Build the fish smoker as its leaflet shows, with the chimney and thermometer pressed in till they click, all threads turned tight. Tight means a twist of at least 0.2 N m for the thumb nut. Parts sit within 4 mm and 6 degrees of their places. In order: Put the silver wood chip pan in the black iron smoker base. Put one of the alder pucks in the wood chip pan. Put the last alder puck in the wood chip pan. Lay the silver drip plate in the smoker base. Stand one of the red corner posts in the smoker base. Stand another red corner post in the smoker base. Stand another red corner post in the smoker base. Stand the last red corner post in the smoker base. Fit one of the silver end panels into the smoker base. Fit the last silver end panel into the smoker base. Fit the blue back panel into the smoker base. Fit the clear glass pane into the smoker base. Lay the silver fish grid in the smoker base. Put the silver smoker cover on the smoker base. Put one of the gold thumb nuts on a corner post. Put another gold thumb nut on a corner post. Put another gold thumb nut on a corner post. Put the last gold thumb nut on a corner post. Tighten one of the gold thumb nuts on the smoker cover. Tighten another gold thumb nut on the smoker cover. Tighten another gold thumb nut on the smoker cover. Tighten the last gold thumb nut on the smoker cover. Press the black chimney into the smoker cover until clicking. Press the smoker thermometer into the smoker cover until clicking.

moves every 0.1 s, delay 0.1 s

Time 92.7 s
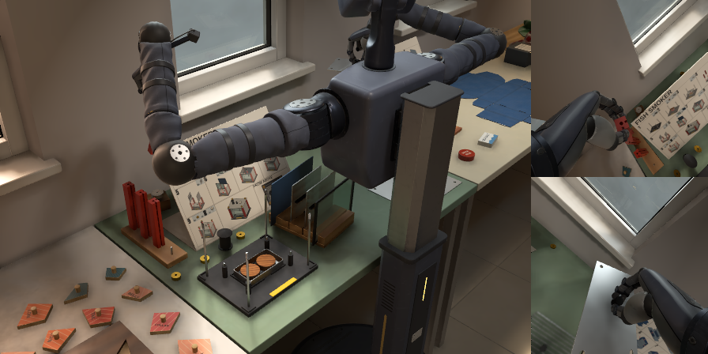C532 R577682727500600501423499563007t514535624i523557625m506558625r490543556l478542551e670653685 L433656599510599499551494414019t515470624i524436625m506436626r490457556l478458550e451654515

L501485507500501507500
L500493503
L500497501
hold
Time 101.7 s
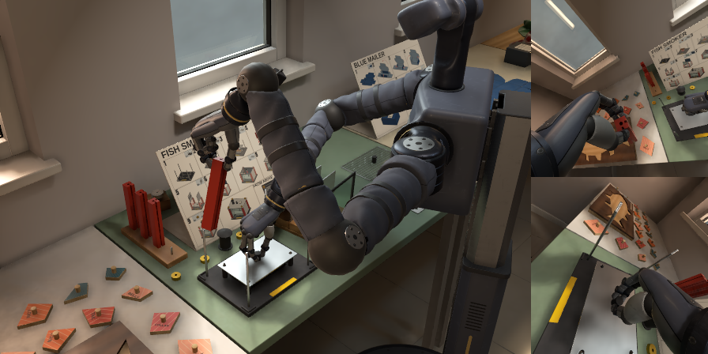C532 R493748554498600499413498451007t514535624i523558626m506558625r490543556l478542551e546690641 L476650506500600500586499448019t516470624i524436625m507436625r490457556l478458550e528653442

Rt500501500i500500501m500499500
Rt500498500i500501500m500501500
Rt500497500i500502499m500503500
Rt500496500i500503499m500504500
R500500500t500495500i500506500m500506500r500499502l500499501
Ri500506500m500505500r500500504l501497503
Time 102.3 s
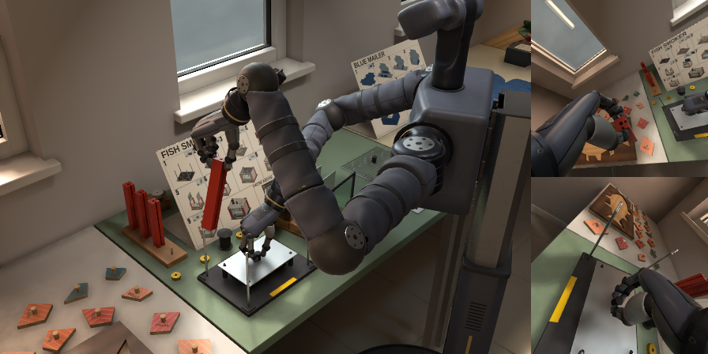C532 R493748554498600499413498451014t514532625i524560625m506561626r490543556l478542551e546690641 L476650506500600500586499448019t516470624i524436625m507436625r490457556l478458550e528653442

Rt501498500i500503500r500499504l500499503
Rr500497504l501499505
Rr500498504l501499504
Rr500498504l501499504
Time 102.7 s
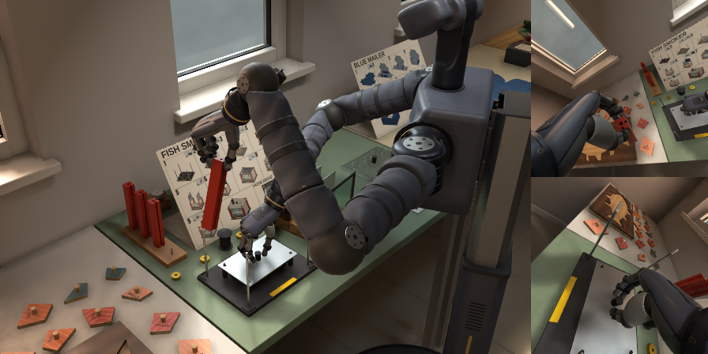C532 R493748554498600499413498451022t515528625i524565626m506566626r490541561l478540555e546690641 L476649506500600500586499448019t516470624i524436625m507436625r490457556l478458550e528653442

Rr500500502
Rr500500502l500500502
hold
R501498500r500500502
R501496500
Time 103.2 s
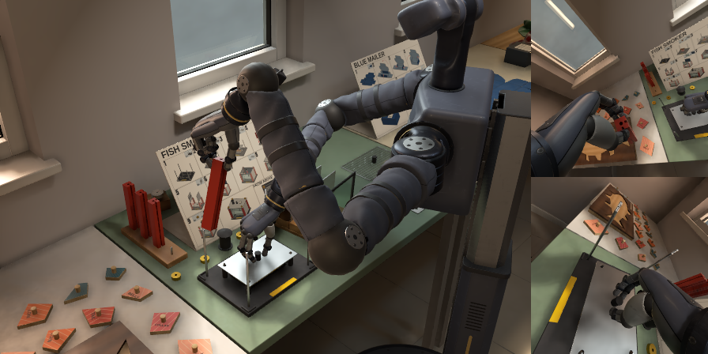C532 R493748554498600499413498451022t515528625i524565625m506566626r490540565l478539559e546690641 L476649506500600500586499448019t516470624i524436625m507436625r490457556l478458550e528653442

R500494501
R500491501
R500488500
R501486500
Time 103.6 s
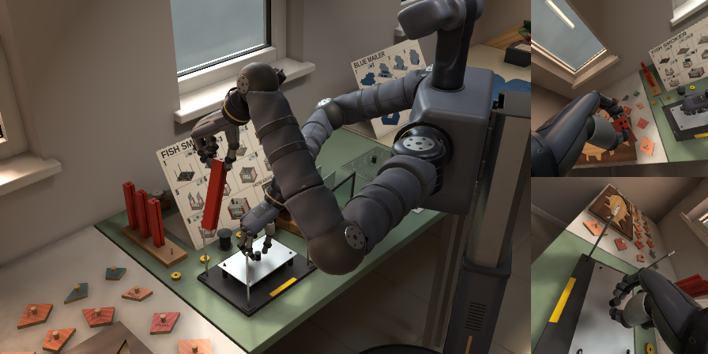C532 R493745554498600499413498451022t515528625i524565625m506566626r490540566l478539560e546689642 L476650506500600500586499448019t516470624i524436625m507436625r490457556l478458550e528653442

R501489500
hold
hold
hold
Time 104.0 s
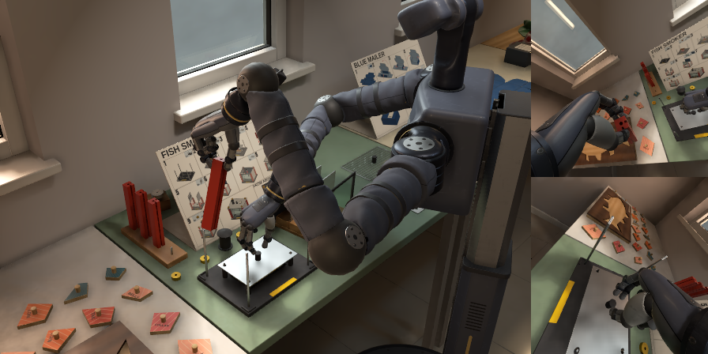C532 R493741554498600499413498451022t515528625i524565625m506566626r490540566l478539560e545687642 L476649506500600500586499448019t516470624i524436625m507436625r490457556l478458550e528653442

R501489501 L496504509502500498500
R502477504 L491511519504501496500
R504468512501502500500 L486519530507502494500
R509463520501504500500e500478519 L483526538508502493500
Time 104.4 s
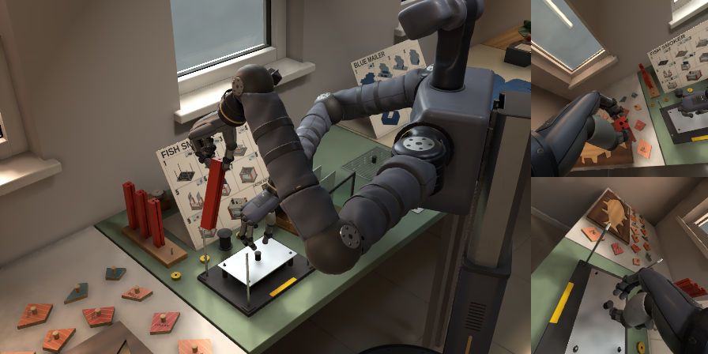C532 R494736554498600499413498451022t515528625i524565625m506566626r490540566l478539560e545685643 L474652510503600503585498448019t516470624i524436625m507436625r490457556l478458550e526654444

R515459530500505500500 L481532545508502494500t500484495
R519460540500506499500 L482535548507504495500
R521464546501507499500 L483533548507506495500
R521469549501508499500 L483529545507508495500
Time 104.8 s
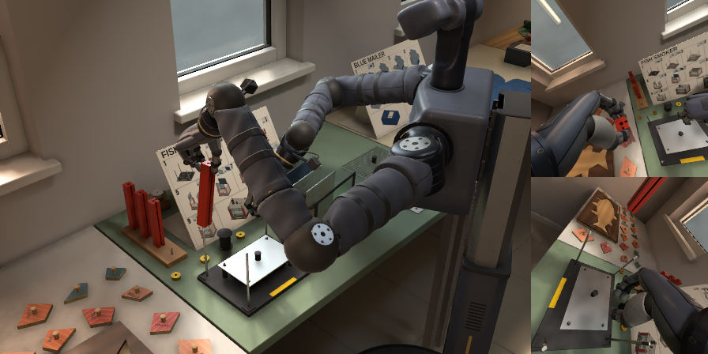C532 R499719567498600499409498458022t515528625i524565625m506566626r490540566l478539560e547676655 L466665529514598514583496444019t515470624i524436625m507436625r490457556l478458550e517659451

R521473551501508499500e527481540 L484524537506509496500
R521475553501508499500e532481540 L487520529504509496500
R520477554500508499500e538482540 L492515519503507497500
R519479556500508499500e544485539 L496511511502504499500
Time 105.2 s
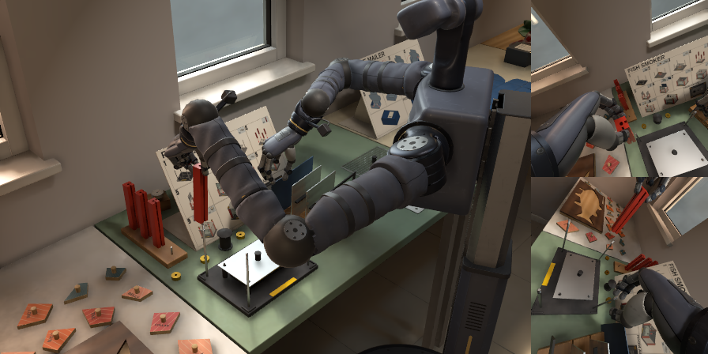C532 R508707589498600501405499469022t515528625i524565625m506566626r490540566l478539560e559669673 L460677546524595519574495433019t515470624i524436625m507436625r490457556l478458550e509665462

R518481557501507499500 L499505504
R517483558501507499500
R516485559500508499500
R515487559500508499500
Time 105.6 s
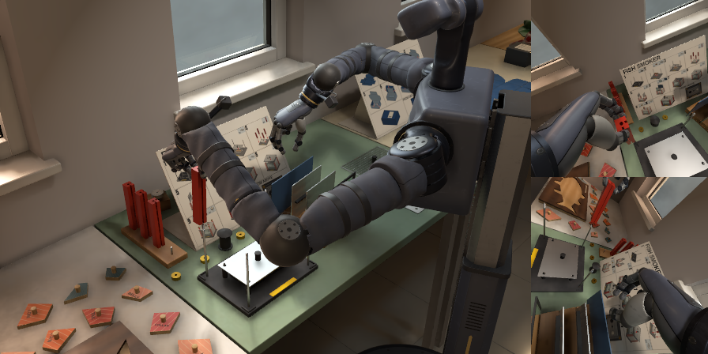C532 R515699613499600501402499480022t515528625i524565625m506566626r490540566l478539560e580663688 L458680548525595520572495431019t515470624i524436625m507436625r490457556l478458550e508667464

R516488558500507500500
R518488558500508500500
R521488557500508500500
R522487556500509499500
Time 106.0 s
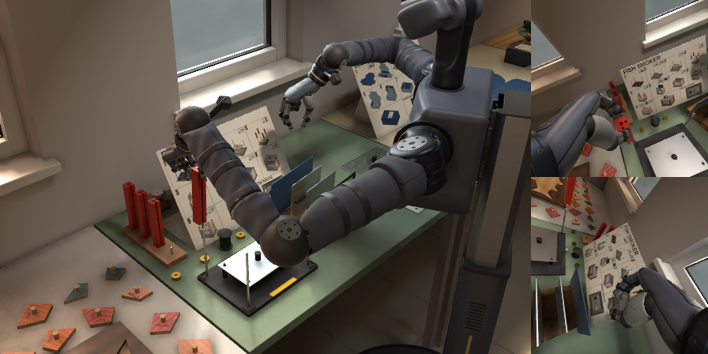C532 R522693639499600500400499491022t515528625i524565625m506566626r490540566l478539560e605660696 L458680549525595520572496431019t515470624i524436625m507436625r490457556l478458550e508667464

R524486555500510499500
R525486553500510500500
R525488549500509500500
R523488544501508500500
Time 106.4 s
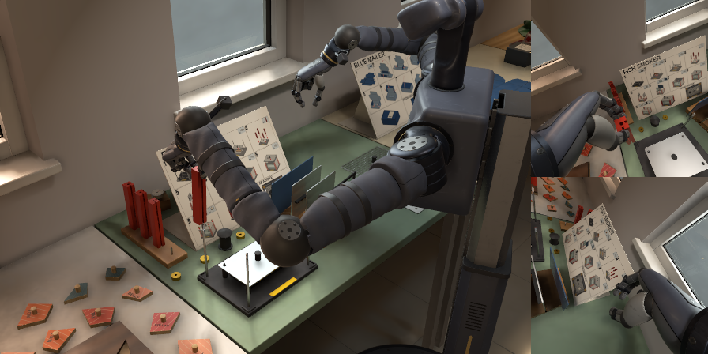C532 R533687663499600500400499506022t515528625i524565625m506566626r490540566l478539560e629656696 L458680548525595520572496431019t515470624i524436625m507436625r490457556l478458550e508667464

R520490536501507499500
R516492529500506499500 L500500500
R511495520500504500500
R508496513500502500500
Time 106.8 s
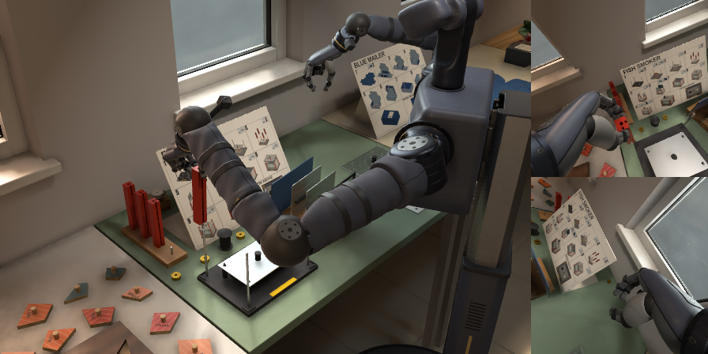C532 R541683680500600500401500516022t515528625i524565625m506566626r490540566l478539560e642653693 L459680548525595520572496431019t515470624i524436625m507436625r490457556l478458550e508667464

R504498507
R501499503500501500500
R500500500
hold
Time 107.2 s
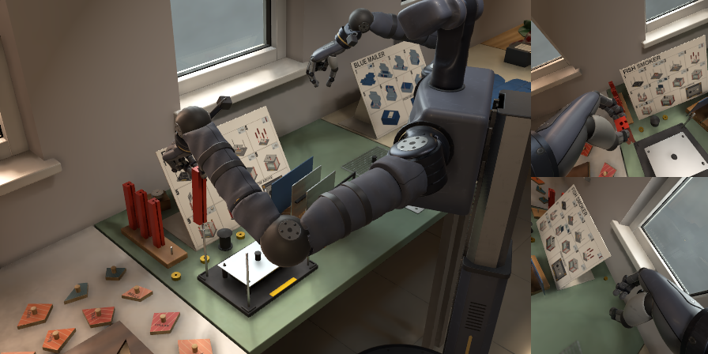C532 R543682683500600500402500518022t515528625i524565625m506566626r490540566l478539560e644653692 L459680548525595520572496431019t515470624i524436625m507436625r490457556l478458550e508667464

L500499500500500499500
L500499500499501496500
L499498500498502492500
L498499499498502491500
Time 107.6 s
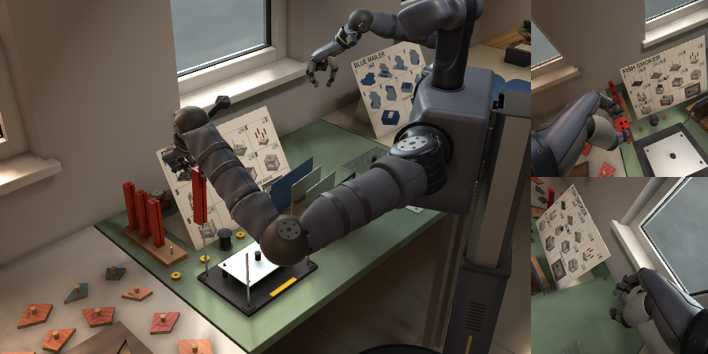C532 R543682683500600500402500519022t515528625i524565625m506566626r490540566l478539560e644653692 L459680548528594519571493430019t515470624i524436625m507436625r490457556l478458550e507667465

L499499500498502493500t502484495m499509496
L500499499499502496500
hold
hold
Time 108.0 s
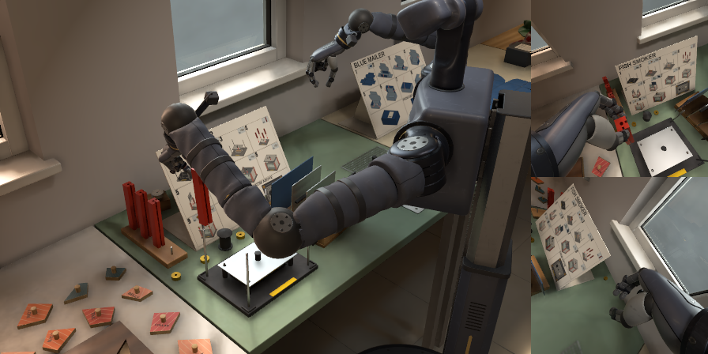C532 R543682683500600500402500519022t515528625i524565625m506566626r490540566l478539560e644653692 L458680548538591516568484428019t516470624i524436625m506437625r490457556l478458550e505666469

hold
hold
hold
hold
L500499500
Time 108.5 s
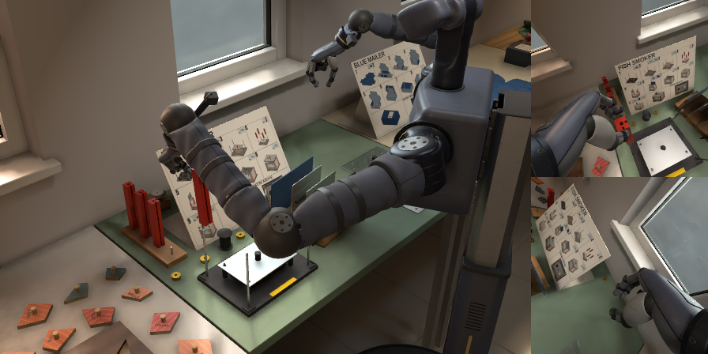C532 R543682683500600500402500519022t515528625i524565625m506566626r490540566l478539560e644653692 L458680548538591516568484428019t516470624i524436625m506437625r490457556l478458550e505666469

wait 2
L500501500
L500503500
L501505500
L501505500
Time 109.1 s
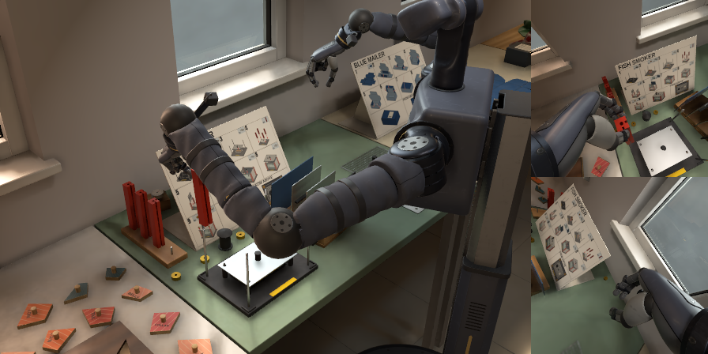C532 R543682683500600500402500519022t515528625i524565625m506566626r490540566l478539560e644653692 L458680548538591516568484428019t516470624i524436625m506437625r490457556l478458550e505667469

L500504500
L500504500
L500504500
L500503500
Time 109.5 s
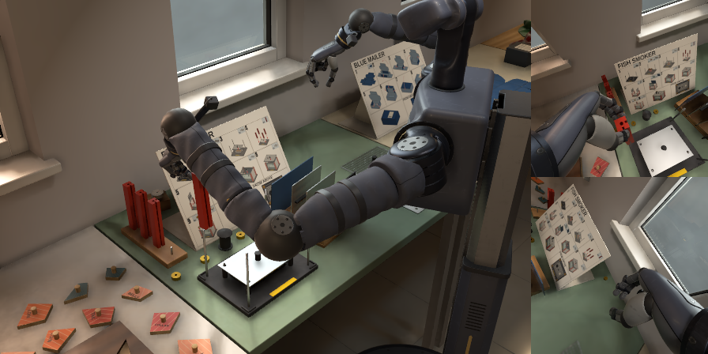C532 R543682683500600500402500519022t515528625i524565625m506566626r490540566l478539560e644653692 L458683548538591516568484428019t516470624i524436625m506437625r490457556l478458550e505668469

L501503500
L501504500
L500503500t500483495m499508497
hold
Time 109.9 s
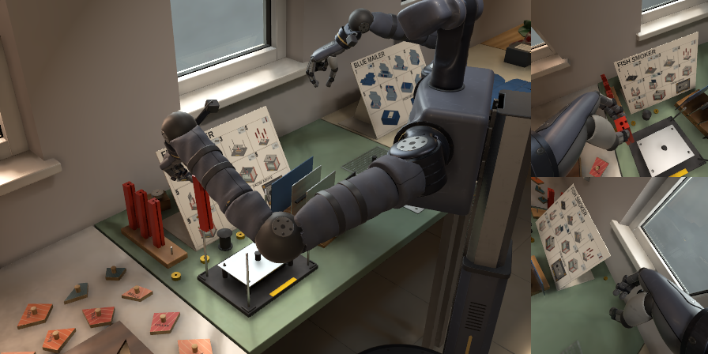C532 R543682683500600500402500519022t515528625i524565625m506566626r490540566l478539560e644653692 L459685548538591516568484428019t516470624i524436625m506437625r490457556l478458550e506668468

hold
hold
L501507500
L501516500
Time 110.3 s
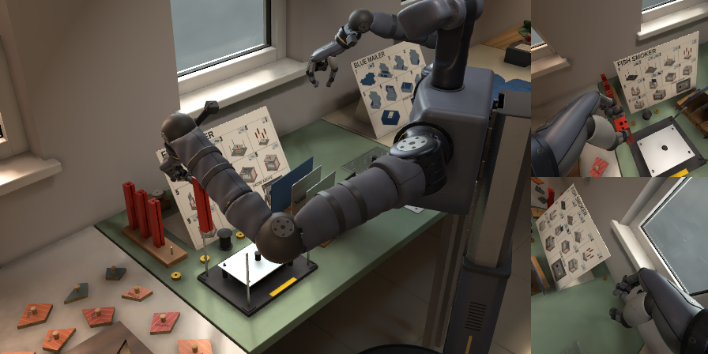C532 R543682683500600500402500519022t515528625i524565625m506566626r490540566l478539560e644653692 L458685548538591516568484428019t515470624i524436625m506436625r490457556l478458550e506669468

L500520500
L500521499e503504496
L500526499
L500531500500500499500
